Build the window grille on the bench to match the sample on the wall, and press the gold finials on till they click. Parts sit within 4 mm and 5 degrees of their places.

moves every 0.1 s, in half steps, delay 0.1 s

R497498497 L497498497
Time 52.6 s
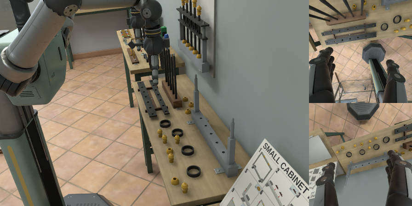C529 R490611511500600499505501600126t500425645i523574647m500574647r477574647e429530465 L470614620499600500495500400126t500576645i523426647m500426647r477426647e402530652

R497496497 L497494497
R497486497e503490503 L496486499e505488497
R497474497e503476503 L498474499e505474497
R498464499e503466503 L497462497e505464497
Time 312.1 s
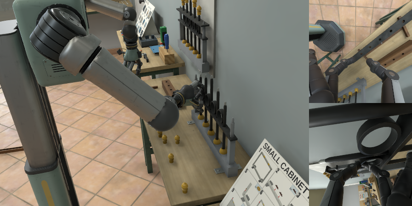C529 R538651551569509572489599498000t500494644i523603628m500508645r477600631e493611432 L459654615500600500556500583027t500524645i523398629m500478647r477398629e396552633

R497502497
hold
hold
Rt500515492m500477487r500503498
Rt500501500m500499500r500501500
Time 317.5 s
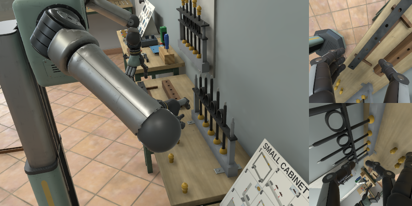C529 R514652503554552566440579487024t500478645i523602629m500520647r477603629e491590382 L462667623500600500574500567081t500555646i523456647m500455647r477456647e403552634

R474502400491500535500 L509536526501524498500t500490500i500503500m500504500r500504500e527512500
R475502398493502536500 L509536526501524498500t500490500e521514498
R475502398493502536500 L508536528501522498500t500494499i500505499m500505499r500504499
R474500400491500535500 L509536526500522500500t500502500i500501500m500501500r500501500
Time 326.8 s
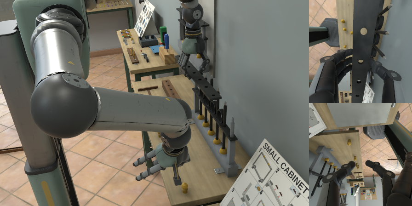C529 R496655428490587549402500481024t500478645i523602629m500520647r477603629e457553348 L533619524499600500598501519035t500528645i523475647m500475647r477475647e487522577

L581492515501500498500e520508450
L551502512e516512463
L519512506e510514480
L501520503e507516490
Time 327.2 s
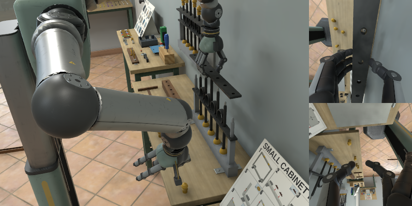C529 R496655428490587549402500481024t500478645i523602629m500520647r477603629e457552348 L545621526499600501598501519035t500528645i523475647m500475647r477475647e490523570

L497520501e507518492
L495522503e506518494
L495522503e506516494
L496522501e507516492
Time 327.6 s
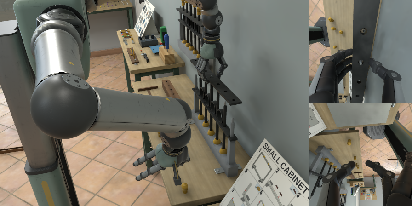C529 R496655428491587549402500481024t500478645i523602629m500520647r477603629e456553348 L545628526500600501598500519035t500528645i523475647m500475647r477475647e491527570

L497520501e507518492
L496520501e507518492
L495520503m500520493e507520492
L496522501e505516491
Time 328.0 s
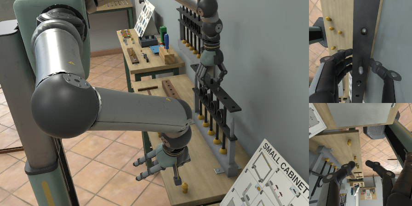C529 R496655428491587549402500481024t500478645i523602629m500520647r477603629e457552348 L546634526500600501598500519035t500528645i523475647m500475647r477475647e492531569

L495524503e505516489
L497520501
L497518501
L496508501
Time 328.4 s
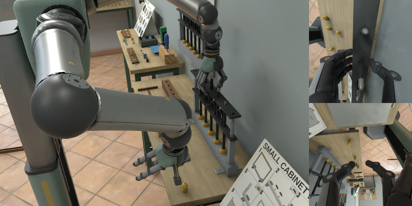C529 R496655428491587549402500481024t500478645i523602629m500520647r477603629e456553348 L546641526500600501598500519035t500528645i523475647m500475647r477475647e493535568

hold
L496490501
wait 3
L495490503
hold
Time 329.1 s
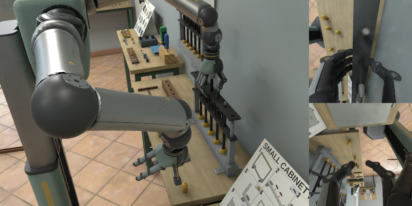C529 R496655428491587549402500481024t500478645i523602629m500520647r477603629e456553348 L546642526500600501598500519035t500528645i523475647m500475647r477475647e493537568

hold
L497490503
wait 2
L496492501
L496496501
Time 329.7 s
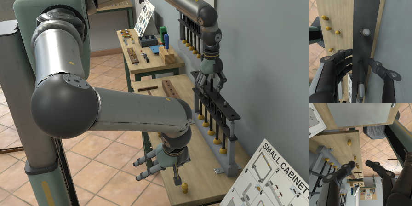C529 R496655428491587549402500481024t500478645i523602629m500520647r477603629e456553348 L545642526500600501598500519035t500528645i523475647m500475647r477475647e493537569

L496502501
L497506503
L497508501
L496506501
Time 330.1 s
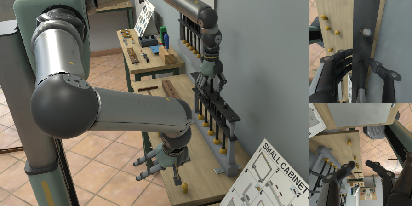C529 R496655428491587549402500481024t500478645i523602629m500520647r477603629e456553348 L545644526500600501598500519035t500528645i523475647m500475647r477475647e493538568

L496500501
hold
hold
hold
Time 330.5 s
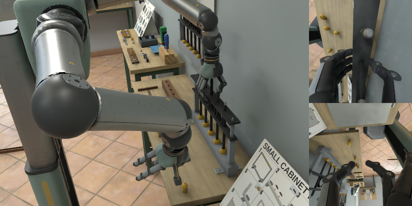C529 R496655428491587549402500481024t500478645i523602629m500520647r477603629e456553348 L545647526500600501598500519035t500528645i523475647m500475647r477475647e493539568

L496498501t500483495i500510498m500511497r500509498
Lt500501500i500501500m500501500r500501500
Li500499500m500499500r500499500
hold
Lt500500499i500499500m500499500r500499500
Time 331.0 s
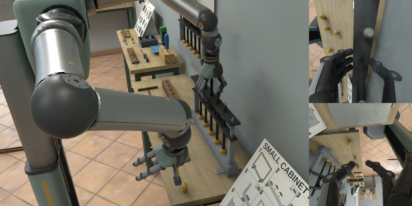C529 R496655428491587549402500481024t500478645i523602629m500520647r477603629e457553348 L545647526500600500598500519039t500531645i523474647m500474648r477474647e493539568

Li500499500m500499500r500499500
Lt500504500i500495500m500495500r500495500
Lt500508500i500491500m500491500r500492500
L497498503t500512500i500490499m500489499r500490500
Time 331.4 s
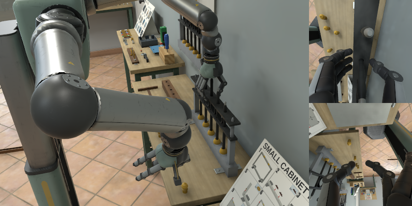C529 R496655428491587549402500481024t500478645i523602629m500520647r477603629e457553348 L545646526500600501598500519044t500532645i523471647m500471648r477471647e494539568

Lt500507500m500492499
Lt500503500m500496499
Li500498500
hold
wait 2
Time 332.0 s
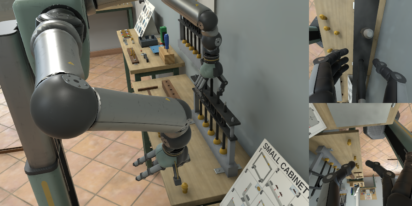C529 R496655428491587549402500481024t500478645i523602629m500520647r477603629e457553348 L545646526500600501598500519060t500540645i523462647m500462646r477462647e493539568

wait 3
L497490501
L497476501
L497456501
L495436503
L495418503
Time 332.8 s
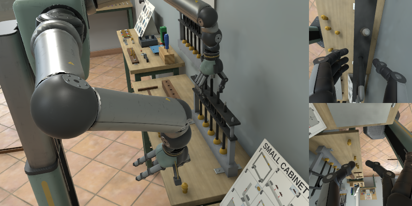C529 R496655428491587549402500481024t500478645i523602629m500520647r477603629e457553348 L546641526500600501598500519060t500540645i523462647m500462646r477462647e493536569

L496404501
L496412501
L497432501
L497460501e495474490
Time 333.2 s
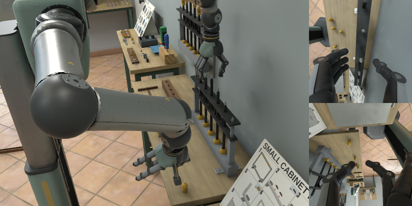C529 R496655428491587549402500481024t500478645i523602629m500520647r477603629e457553348 L545623526501600501598499519060t500540645i523462647m500462646r477462647e490526571

hold
hold
hold
hold
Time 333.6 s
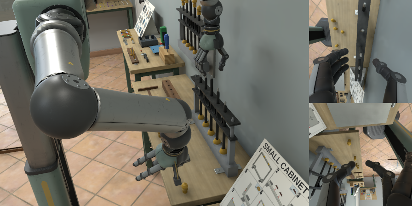C529 R496655428491587549402500481024t500478645i523602629m500520647r477603629e457553348 L545618526500600501598500519060t500540645i523462647m500462646r477462647e489522570

hold
Lr500499500
Lt500505502i500491501m500495502r500490501
Lt500517504i500474501m500483503r500472500
Lt500526502i500456495m500472501r500448490
Lt500529499i500452487m500470498r500453487
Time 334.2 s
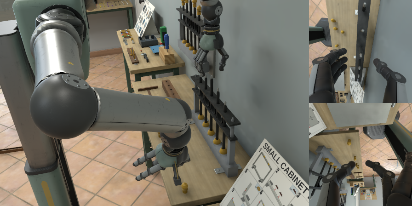C529 R496655428491587549402500481024t500478645i523602629m500520647r477603629e457553348 L545618526500600501598500519078t500549647i523447648m500452649r477446648e489522570

Li500464485m500479497r500466486
Lt500512498r500480488
Lt500507498i500490493r500489492
Li500493495
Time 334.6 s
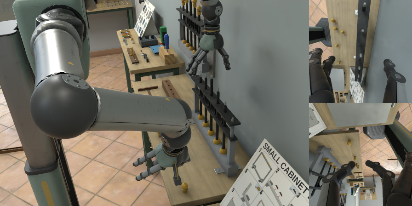C529 R496655428491587549402500481024t500478645i523602629m500520647r477603629e457553348 L545618526500600501598500519126t500571646i523406635m500427647r477403634e489522570

L495498503t500501499i500494495m500502500r500498498
L482508505500496500500t500496499m500505500
L469520505500492500500t500492500m500508500
L462526507500492500500t500490500m500510500
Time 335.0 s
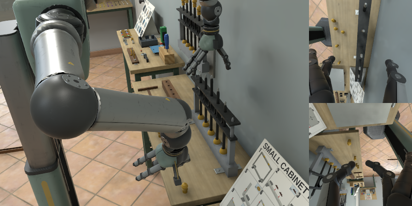C529 R496655428491587549402500481024t500478645i523602629m500520647r477603629e457553348 L544619526500600501598500520126t500573645i523398630m500429647r477399631e489522571

L458528508500492500500t500490500m500511500
L451532508500490500500t500492500m500511500
L447536509498488499500t500493499m500511499
L446540511498488499500t500494499m500511499
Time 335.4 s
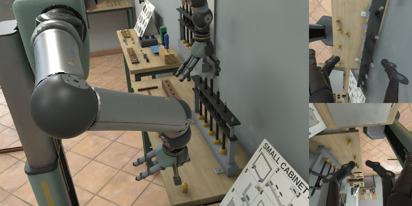C529 R496655428491587549402500481024t500478645i523602629m500520647r477603629e457553348 L535625527500600501596500527102t500562646i523398629m500442647r477400631e488526577

L448542511500486500500t500494499m500511500
L450542512500486500500t500493500m500511501
L453542511500488500500t500492500m500512501
L456546514500486500500t500491500m500512500
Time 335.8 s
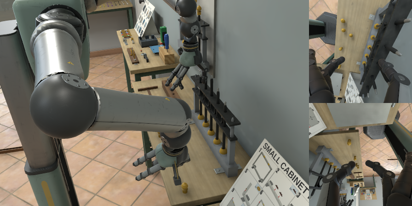C529 R496655428491587549402500481024t500478645i523602629m500520647r477603629e457553348 L524635529500600501593499537083t500555645i523398629m500454647r477400631e486532585

L457550516500484500500t500491500m500512500e497530518
L459550517500484500500t500491500m500511500e495526517
L461550517498484499500t500491500m500505500
L463550518499484502500t500491500m500505500
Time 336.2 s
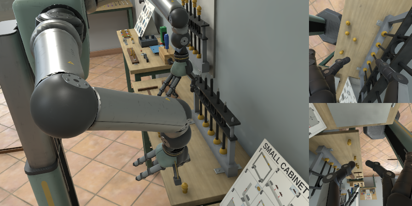C529 R496655428491587549402500481024t500478645i523602629m500520647r477603629e457553348 L515646532501600501588499547060t500546645i523398629m500468647r477400631e485538589

L465550518500484500500t500491500
L465552518500486500500t500490500
L465552518500484500500t500496500m500502500
L465554518498484499500t500492498i500502502m500514496r500499499
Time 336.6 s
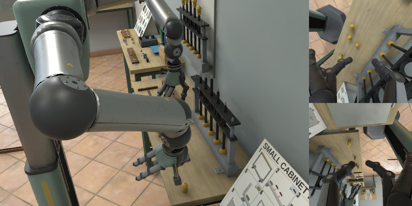C529 R496655428491587549402500481024t500478645i523602629m500520647r477603629e456553348 L508657536500600501582500557046t500536645i523398629m500473647r477400631e483546593

L463554518498484499500t500499500i500500501m500501500r500498498
L463552518500484500500t500496500
L466552517500484500500t500496500r500496497e491532508
L465554518500484500500t500496500
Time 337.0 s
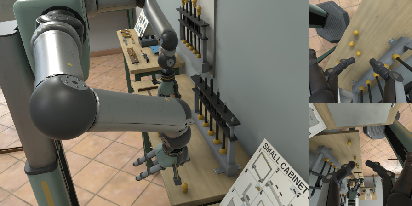C529 R496655428491587549402500481024t500478645i523602629m500520647r477603629e456553348 L500669539500600500574500567037t500532645i523398629m500477646r477400632e481555596

L465554518501484498500r500498498
L465552518499484497500
L465550518498484499500
L470544516500486500500
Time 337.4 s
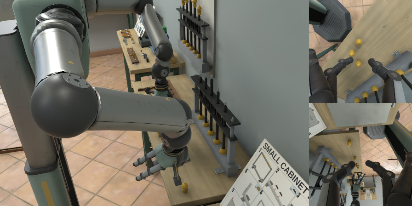C529 R496655428491586549402500481024t500478645i523602629m500520647r477603629e457552348 L493681542500600500565500576036t500529645i523398629m500474647r477398629e478563599

L476536511500488500500
L480528511500490500500
L484522510500492500500e479530514
L489512507e481524513
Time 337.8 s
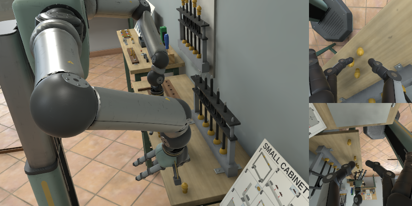C529 R496655428491587549402500481024t500478645i523602629m500520647r477603629e457552348 L488690545500600500557500582036t500528645i523398629m500474647r477398629e474569601

L495504503
hold
hold
hold
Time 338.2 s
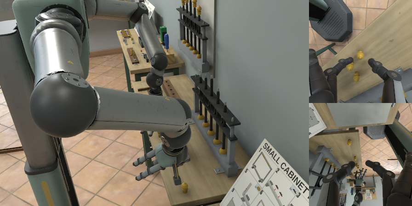C529 R496655428491587549402500481024t500478645i523602629m500520647r477603629e457552348 L487692546500600500556500583036t500528645i523398629m500474647r477398629e472573602

L497498501
hold
L497500501
hold
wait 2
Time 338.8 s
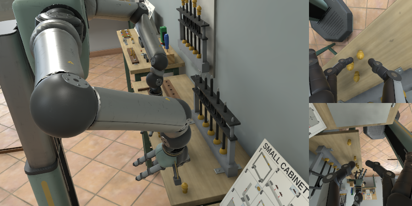C529 R496655428491587549402500481024t500478645i523602629m500520647r477603629e457553348 L487692546500600500556500583036t500528645i523398629m500474647r477398629e472573602

L501516498t500497500m500504500
L503532497t500496500m500506500
L501540498t500496500
L500540500t500496500m500506499
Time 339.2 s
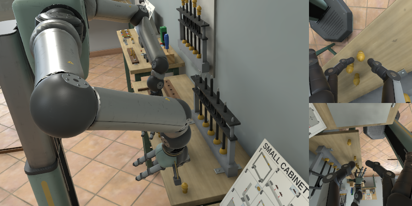C529 R496655428491587549402500481024t500478645i523602629m500520647r477603629e457553348 L487696545500600500556500583030t500526645i523398629m500478647r477398629e472575601

L498532499t500496500m500506499
L497520501t500496500m500505500
Lt500496500m500504500
Lt500496500m500499500
